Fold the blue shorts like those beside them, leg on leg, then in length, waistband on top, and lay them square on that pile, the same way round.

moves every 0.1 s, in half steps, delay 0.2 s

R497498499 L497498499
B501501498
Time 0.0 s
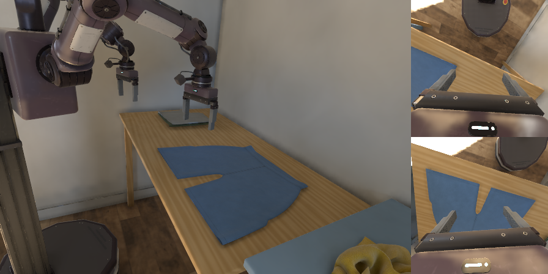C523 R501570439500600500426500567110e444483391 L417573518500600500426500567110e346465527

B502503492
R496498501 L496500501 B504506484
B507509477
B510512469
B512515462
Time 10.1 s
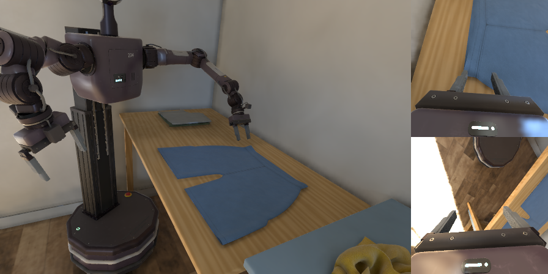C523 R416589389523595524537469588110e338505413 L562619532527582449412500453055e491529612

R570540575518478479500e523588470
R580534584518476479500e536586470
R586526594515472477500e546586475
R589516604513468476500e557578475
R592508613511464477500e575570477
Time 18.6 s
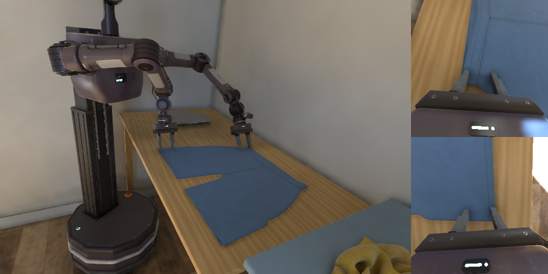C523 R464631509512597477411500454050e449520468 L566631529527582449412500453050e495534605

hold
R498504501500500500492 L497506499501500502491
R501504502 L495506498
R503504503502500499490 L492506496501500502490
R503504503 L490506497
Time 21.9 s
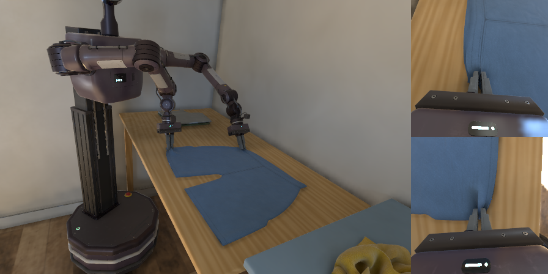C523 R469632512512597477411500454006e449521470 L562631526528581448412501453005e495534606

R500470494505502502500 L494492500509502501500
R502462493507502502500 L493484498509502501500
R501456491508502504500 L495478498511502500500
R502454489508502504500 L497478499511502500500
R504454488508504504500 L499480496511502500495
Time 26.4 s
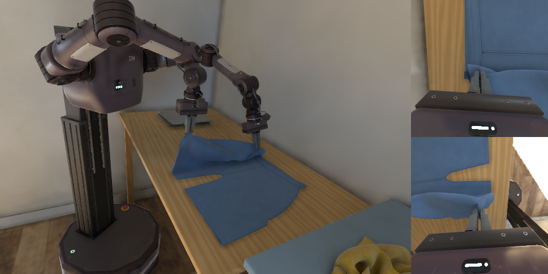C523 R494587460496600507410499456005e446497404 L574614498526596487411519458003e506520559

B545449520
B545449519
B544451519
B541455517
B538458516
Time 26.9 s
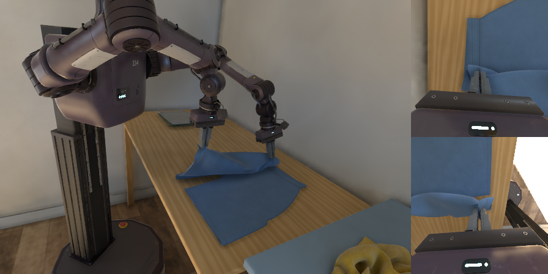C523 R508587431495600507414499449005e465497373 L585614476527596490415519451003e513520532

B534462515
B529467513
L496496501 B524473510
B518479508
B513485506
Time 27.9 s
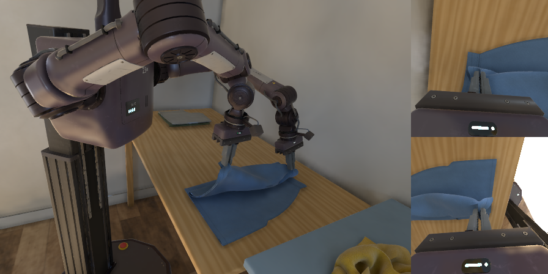C523 R525587406495600507418499443005e487497342 L598614456528596492418519445003e523520504

hold
hold
hold
hold
hold
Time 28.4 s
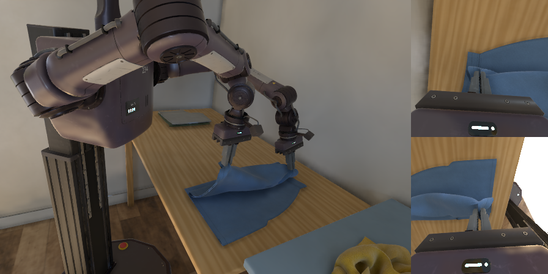C523 R525587406495600506418499443005e487497342 L598614455528596492418519445003e523520504

hold
R496496501503500501500 L496496501502500499500
R493494505508500504500 L495492504504500501500
R491490510511502507500 L492488507507498502500
R490488512514502508500 L489486510507498502500
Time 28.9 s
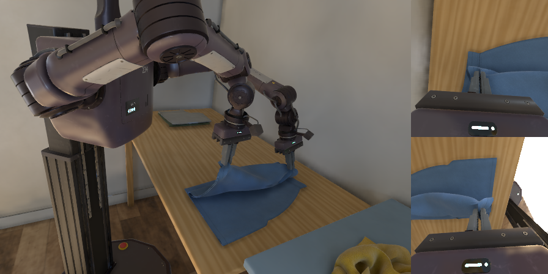C523 R524587406494599508418499443005e487497342 L598614456528596492418519445003e523520504

R488486515519502510500 L488486515510500503500
R486484520522502513500 L488484519511500502500
R485482523524502514500 L486482520512498504500
R484480525524502514500 L484480521512498504500
R484480525525502516500 L484480521514498503500
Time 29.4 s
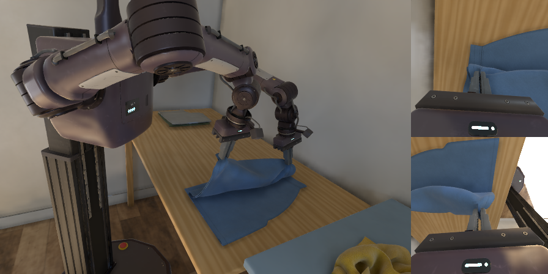C523 R522584411484596524417500445005e487501336 L596611460526597501418522447003e523517503

R482482526527502516500 L485482523514498503500
R484482525527502516500 L487480522514498503500
R484482525524502514500 L485480523514498503500
R484482525524502514500 L485482523514500503500
R482482526527502516500 L485482523514500503500
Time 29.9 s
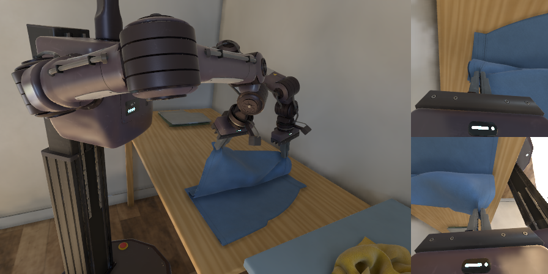C523 R518579418472584547415501447005e486509329 L593606467522597513419526448003e523514501

R482482526527502516500 L485482523514498503500
R482484526525502516500 L485480523515498505500
R482484528525504516500 L483480523515498505500
R482484528526504514500 L483482523514498503500
R482484526526502514500 L483482523514498503500
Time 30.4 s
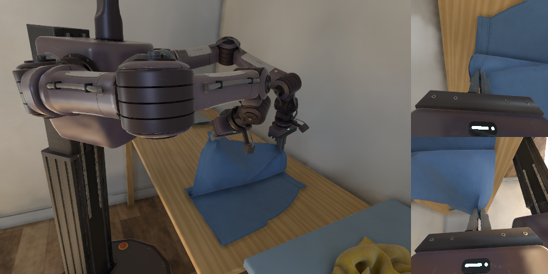C523 R514574426462565566414501449005e486520324 L589601473518595526418529451003e523511499

R482482526527502516500 L485482523514498503500
R482484528527502516500 L485482523512498504500
R482486528525502516500 L486482524514498503500e499484481
R482486528524502514500 L485484523514500503500e500480477
R484486525522502513500 L486484520512500504500e501484478
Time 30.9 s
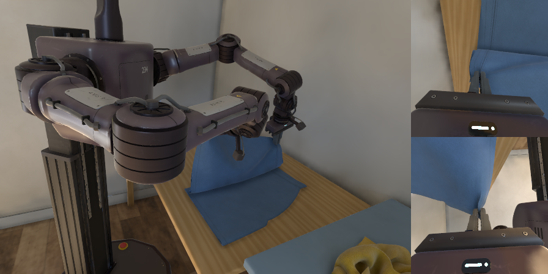C523 R510570434456541580413501451005e485534321 L586597480514592538418532453003e522508498

R486488520519502512500 L487486517510498503500
R487490517516502509500 L488488515509498501500
R490492512513502506500 L491492510507500502500
R492494507510500505500 L492494507504500501500
R494498502505500502500
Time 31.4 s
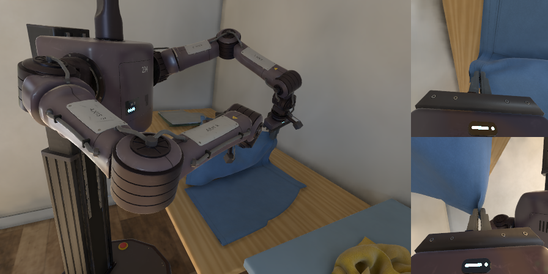C523 R507568440454521586412500453005e483546321 L583594485511588547417534456003e522504495

hold
hold
hold
hold
L497496499
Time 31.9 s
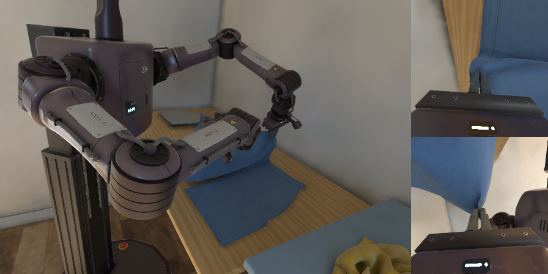C523 R507567441454518587412500453005e483548322 L582594486511587548417534456003e522504494

hold
hold
hold
hold
hold
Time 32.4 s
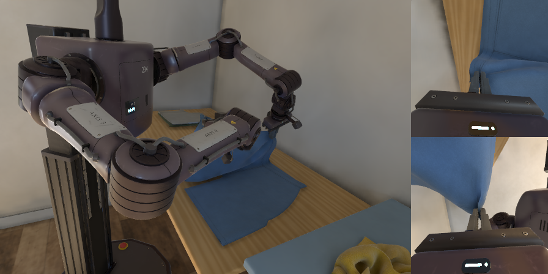C523 R507567441454518587412500453005e483548322 L582593486511587548417534456003e522504494

hold
hold
hold
hold
hold
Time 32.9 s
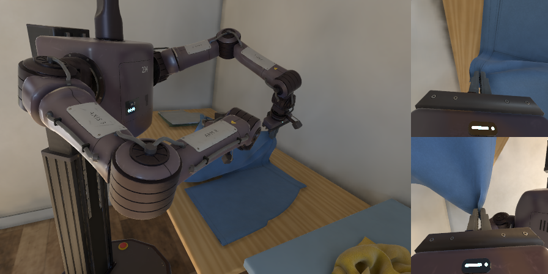C523 R507567441454518587412500453005e483548322 L582593486511587548417534456003e522504494

hold
hold
hold
R500502494 L499502496501502502500
R502508489 L499504492501504502500
R506516481497500499500 L502508489501506502500
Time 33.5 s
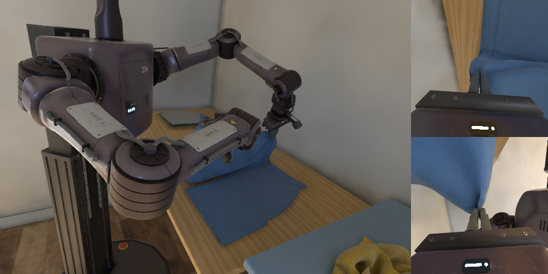C523 R507567441454518587412500453005e483548322 L582593486511587548417534456003e522504494

R509522473 L505512483501506504500
R512526470497500497500 L506516481501508504500
R513530465495500498500 L508516480501510504500
R513530465 L510516479502510506500
R515530465497500497500 L507518478502510506500
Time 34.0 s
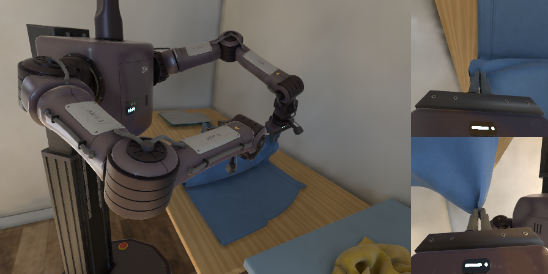C523 R510573435454520587412500453005e482547320 L584597482511587548413531462003e524506490

R516530467497500497500 L507518478499512504500
R516530467495500498500 L508518480499510504500
R514532467495500498500 L508518480502510506500
R514530467 L510518479502510506500
R515532465497500499500 L509518478500510506500
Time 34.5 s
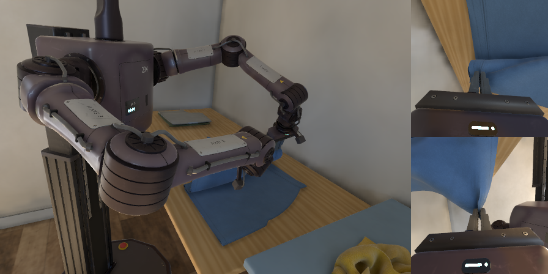C523 R515582425455525586412500453005e481544319 L587603476510588547408527470003e526510484

R515530465495500498500 L507518478500510506500
R514530467495500498500 L508518480501510504500
R512530468495500498500 L506518481501510504500
R512528470 L506516483501510504500
R512522474497500497500 L505514485501508504500
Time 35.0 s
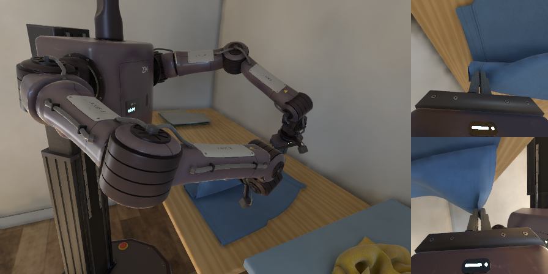C523 R519591416455528585411500454005e482541319 L590609470510587547405522480003e528515475

R508518482 L504510488499506504500
R504512488 L500506494499504503500
L497502499500502500500
R497500499
hold
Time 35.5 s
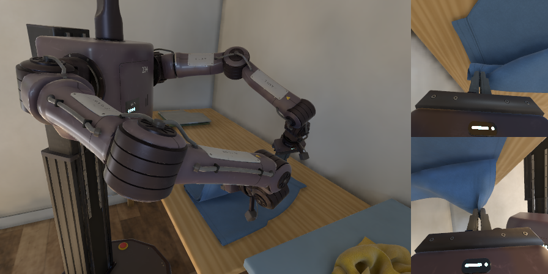C523 R522596410456531584411500454005e483540320 L592612467510588547403519485002e528519470

hold
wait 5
R499500496497500499500 L498498501
R501502491495500498500 L499500498
R504506488492500495500 L500502494502502499500
R506508483489500493500 L500502489
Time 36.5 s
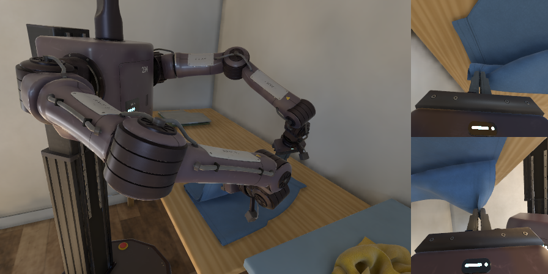C523 R522597410456532584411500454005e483539320 L592612467510588547403519485002e528519470

R507510478487500494500 L502504489
R509512478486500492500 L504504488501502502500
R510514479486500492500 L504504488503502501500
R509514478485500493500 L502504489
R508514476485500493500 L503504490
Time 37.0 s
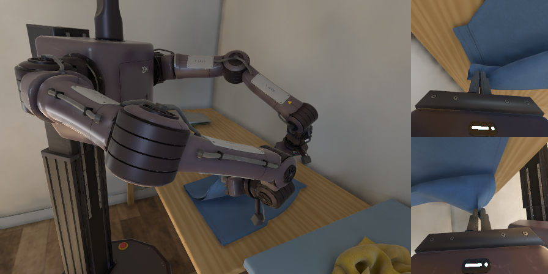C523 R525600405458544580411500454005e484534320 L594614464510587548403518487002e528522466

R509516478485500493500e509474512 L505502490502502499500
R510518479486498492500 L502504489
R510518479486498492500 L502506489
R509518478485500493500 L502504489502502499500
R509518478485500493500 L502504489
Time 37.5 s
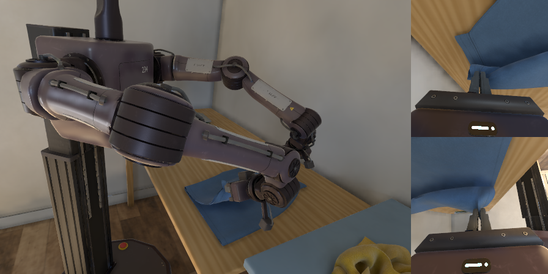C523 R528605398461557573412500453005e485528322 L596615460510586549402518488002e528526459

R508518480486500492500 L502502489
R506518483488500491500 L499504492
R504514488492500495500 L498502494502502499500
R502508493492500496500 L495500498
L494498502
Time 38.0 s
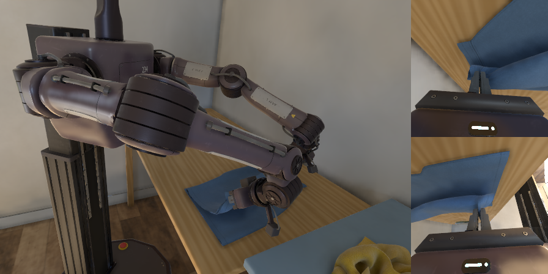C523 R531610393466568565412500453005e486525323 L598617457511586550402519489002e526532452

hold
hold
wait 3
L489496506
hold
hold
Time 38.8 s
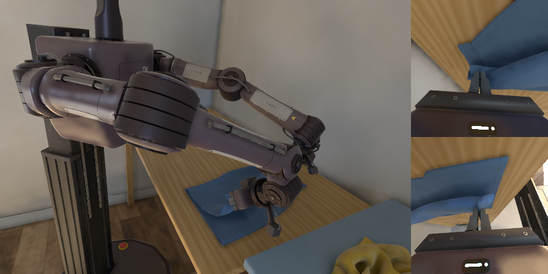C523 R532611392466570563412500453005e486525324 L598617456511586551402519490002e525535450

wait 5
R498498501500500500540
R498500501500500500540
R498500501500500500540
R497498499500500500540
R496498499500500500540
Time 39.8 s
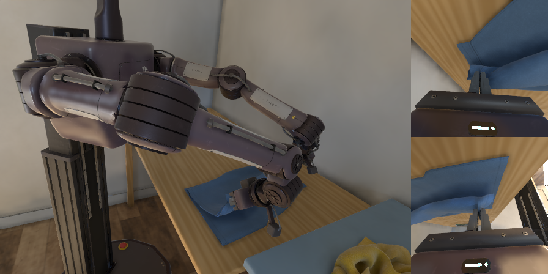C523 R532611392466570563412500453005e486525324 L598617457511586551402519490002e526533451

R496498501500500500538
hold
hold
hold
hold
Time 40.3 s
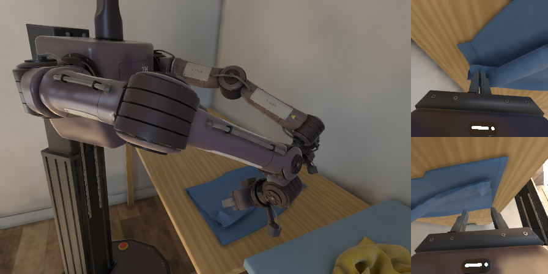C523 R532611392466570563412500453059e486525324 L598617457511586551402519490002e526533451

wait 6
R497496499499500498500
R499490498495500498500
R501482496492500495500
R502476495489500493500
R502472493487500494500
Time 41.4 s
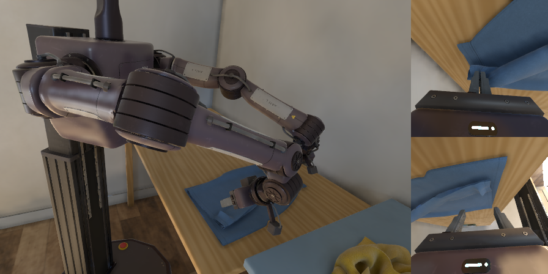C523 R532610392467572562412500453066e486524324 L598617457511586551402519490002e526533451

R502472495487500494500
R502476495489500493500
R502478495489500493500
R499484496492500496500
hold
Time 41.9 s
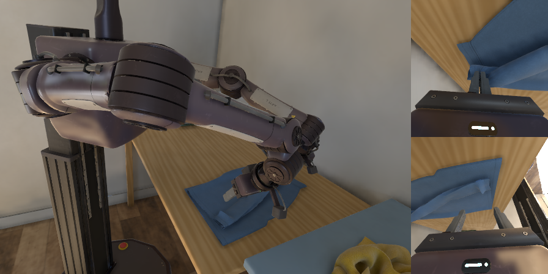C523 R533603390472580553411500453066e485517323 L598617457511586550402519490002e526533451

hold
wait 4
R497498503
hold
hold
hold
